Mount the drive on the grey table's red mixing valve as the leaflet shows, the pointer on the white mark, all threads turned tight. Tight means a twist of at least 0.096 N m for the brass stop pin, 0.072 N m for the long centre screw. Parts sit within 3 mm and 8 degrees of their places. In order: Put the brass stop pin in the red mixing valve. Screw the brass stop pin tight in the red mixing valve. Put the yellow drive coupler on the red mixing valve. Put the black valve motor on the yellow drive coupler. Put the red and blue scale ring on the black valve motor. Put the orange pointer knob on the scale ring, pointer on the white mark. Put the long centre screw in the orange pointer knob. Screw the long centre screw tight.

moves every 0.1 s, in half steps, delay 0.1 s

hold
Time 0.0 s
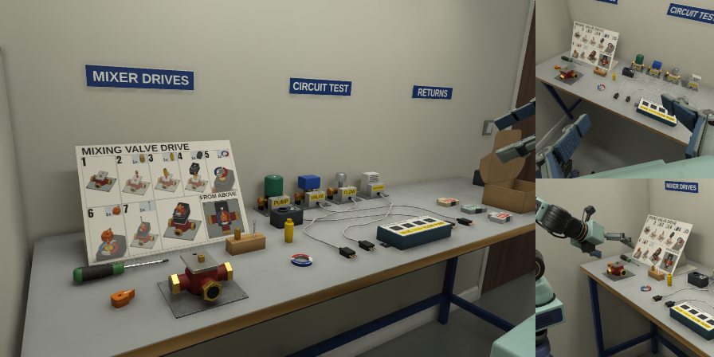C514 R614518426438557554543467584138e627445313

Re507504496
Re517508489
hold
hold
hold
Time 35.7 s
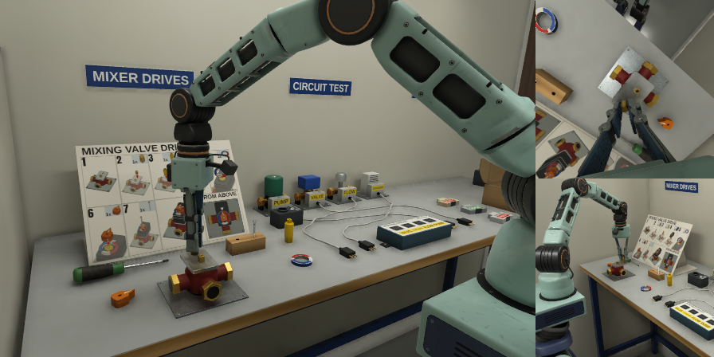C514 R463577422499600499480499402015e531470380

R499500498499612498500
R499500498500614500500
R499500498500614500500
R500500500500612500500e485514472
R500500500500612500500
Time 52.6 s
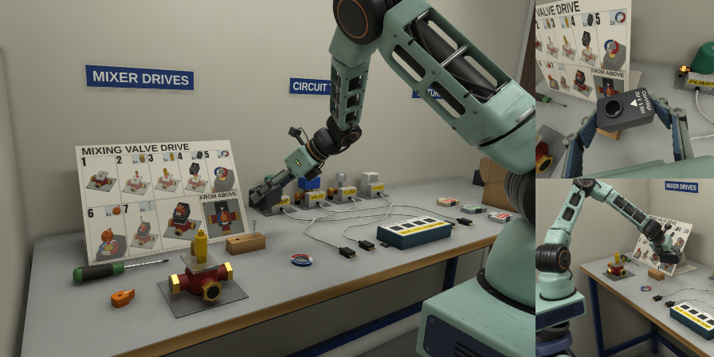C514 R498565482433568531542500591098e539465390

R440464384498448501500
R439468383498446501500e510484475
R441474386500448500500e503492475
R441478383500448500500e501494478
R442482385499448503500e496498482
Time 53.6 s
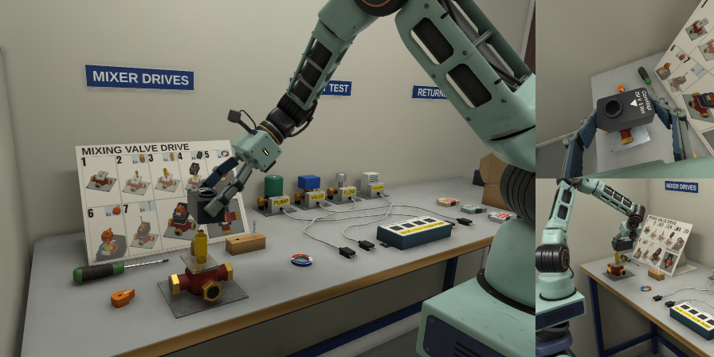C514 R468555423435568466453500589098e541460377

R494510487499494503500
hold
hold
hold
R501498502
hold
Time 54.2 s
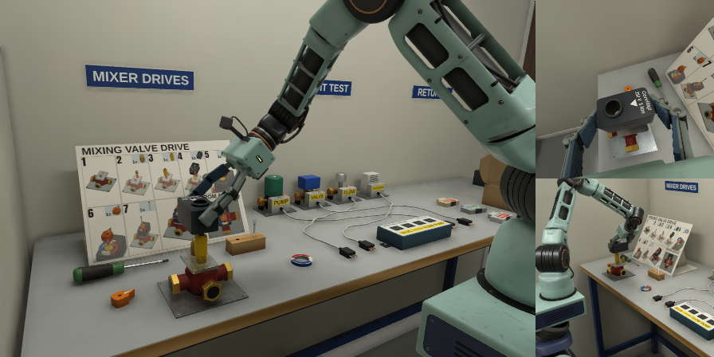C514 R466557418437567461448500585098e539462378

hold
R502518499500502500500
R503538501501502497500
R501550502
R498554501500500500500
R500550500
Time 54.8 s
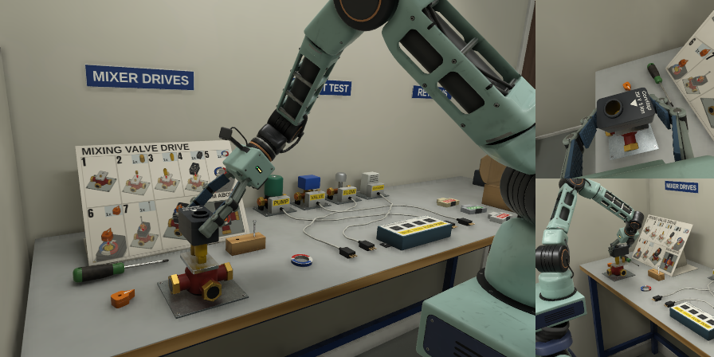C514 R466565418437568462449501586098e536465379

R502542499e479526508
R503532501
R500520500
R500508500
hold
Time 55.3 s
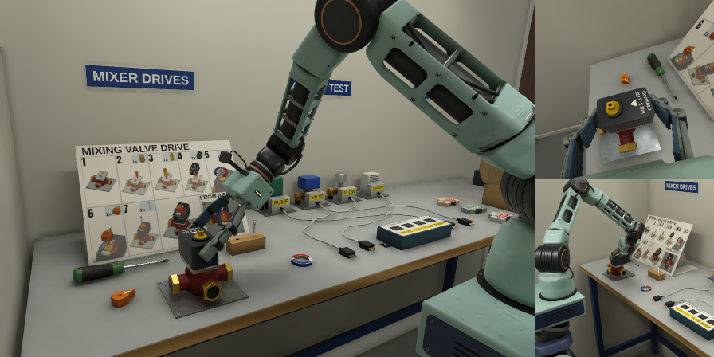C514 R466576419437568462449501586098e531471382

R502500499
hold
R500502500500500500514
hold
hold
hold
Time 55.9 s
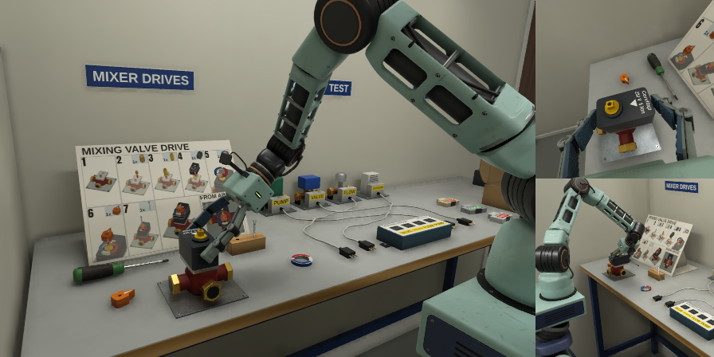C514 R466576419437568462449501586112e531471382

R502496499
R507482503
R514462508
R522446512
R528434515500500500460e532466492
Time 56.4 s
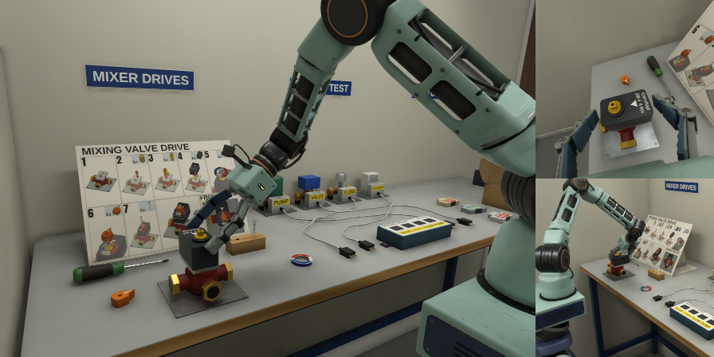C514 R468570420437568462449500586112e533468382

R543428523500504500500e539462490
R558426530499508498500
R579438540501512497500
R596454548501514497500
R603478551501516497500e541474512
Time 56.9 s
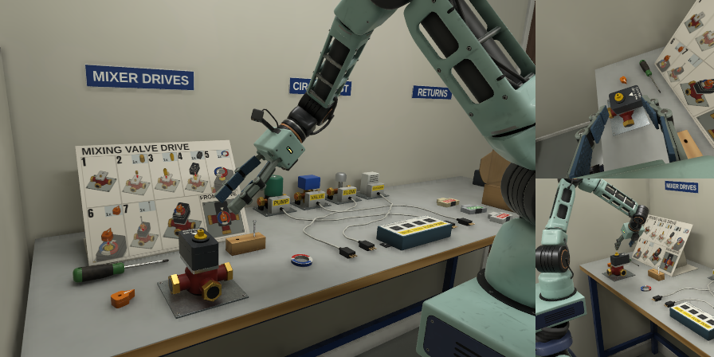C514 R484552428435569467455500590072e545457380

R603498551501516497500e528488518
R606516552501518497500e518498529
R604532553501518497500e507506538
R593550548501516497500e496518550
R585566546501516497500e488530560
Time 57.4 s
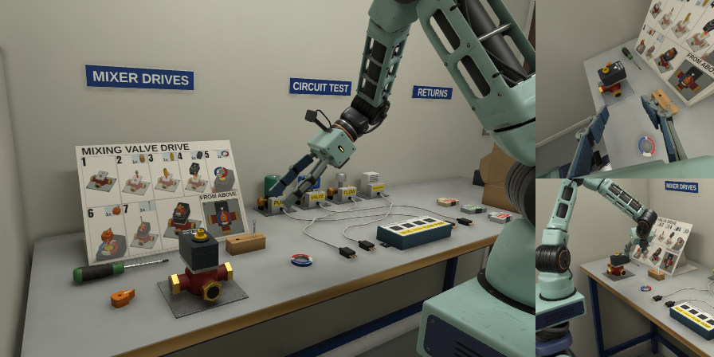C514 R512555443431570479471500596072e553453386

R572582540501516497500e479544568
R559594534501514497500e474556572
R535592525501510497500e476558564
R517584515501506497500e478554551
R505566508501504497500e482542535
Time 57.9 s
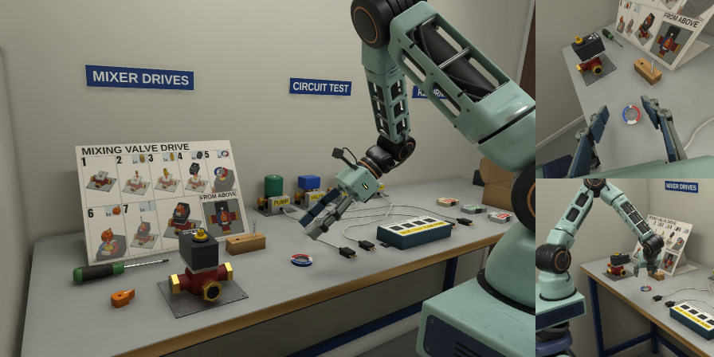C514 R528579452430571487483500599072e548466404

R498542504e486526518
R497518499
R499506498
hold
hold
hold
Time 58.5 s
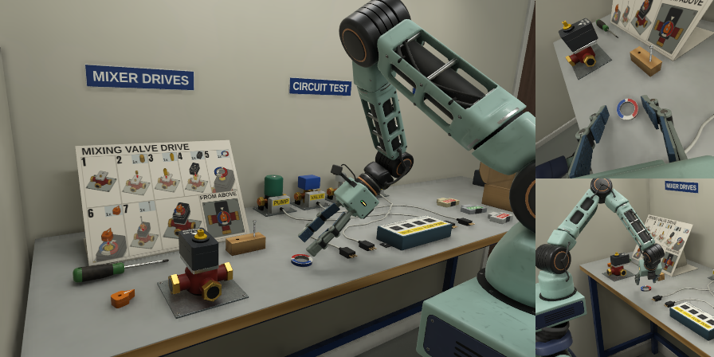C514 R528587453431571488484500599072e545473410

R493520500
R486538497
R485540498
R487530499
R494516499
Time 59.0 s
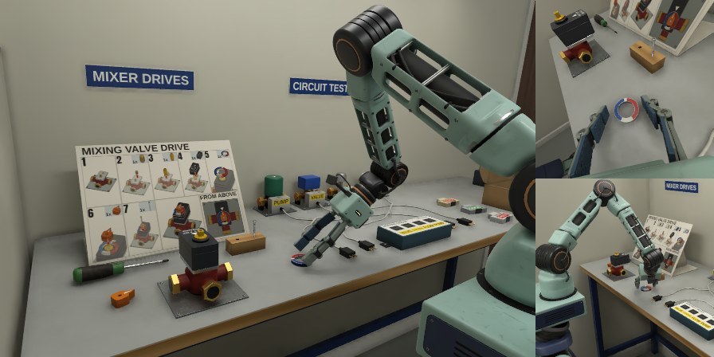C514 R525594452431571488484501599072e542477413

hold
hold
R500498500500500500468
R500500500
hold
hold
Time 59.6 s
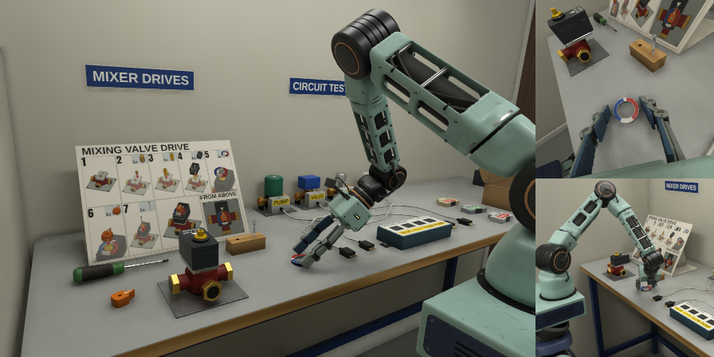C514 R525595452431571488484500599058e542478413

hold
hold
hold
hold
R500492500
R499480498
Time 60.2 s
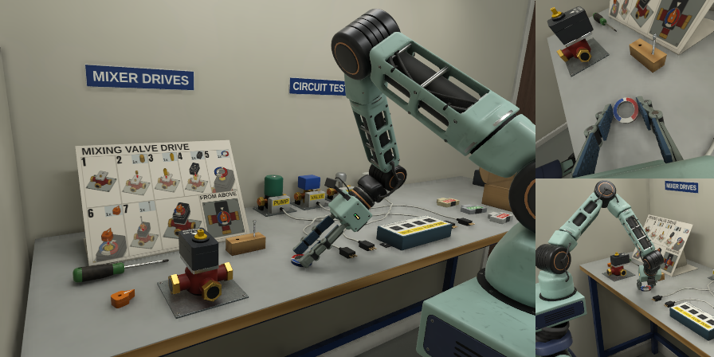C514 R525595452431571488484500599052e542478413

R491462494500504500500e502470468
R480442487500510500500e504450446
R463418474500520500500e517422409
R447406465500528500500e534404380
R432408455500534500500e554402363
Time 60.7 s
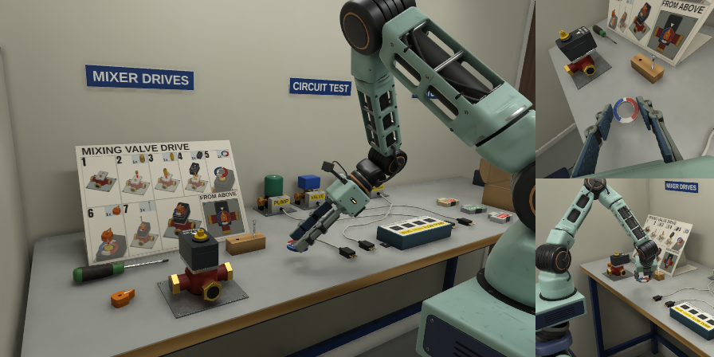C514 R520582449430571494493500600052e545466400

R423418449500540500500
R416430444500546500500
R415442442500548500500
R415456442500546500500
R421470445501542502500
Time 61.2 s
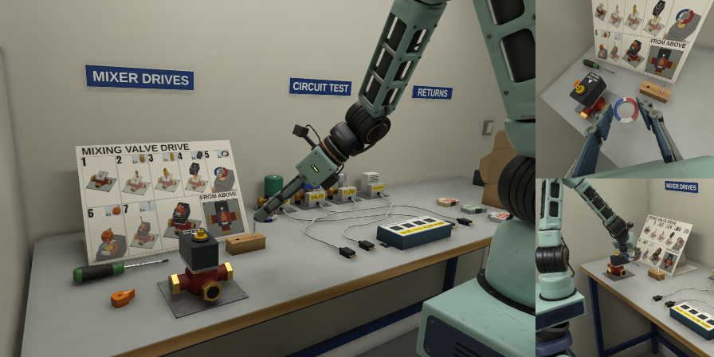C514 R499560435434572522532500595052e568443367

R423484449500542500500
R423494444499542498500
R423502444500542500500
R429514450501538502500
R441528462501532502500e432552425
